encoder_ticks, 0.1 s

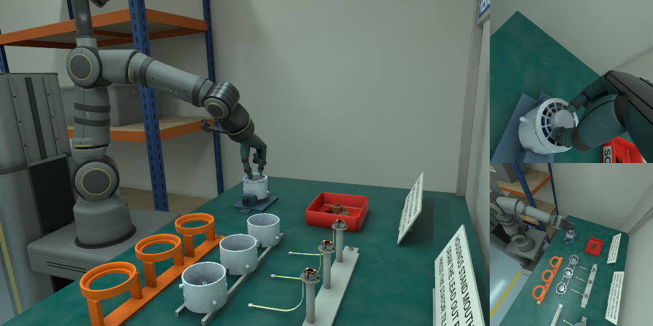R joints -43 1 -34 112 39 53 -76, 422 154 83, -1 -1 -100, 42 91 -2, 11, tips 12 23 104, 13 55 105, 5 38 53. Torso joints 377. Base. Camera 708 -622 313, -36 90 -24, 93 36 -6
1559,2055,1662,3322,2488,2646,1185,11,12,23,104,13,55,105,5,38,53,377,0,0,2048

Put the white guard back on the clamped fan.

1578,1950,1785,3422,2195,2416,1753,0,14,40,99,15,40,100,5,38,53,377,0,0,2048
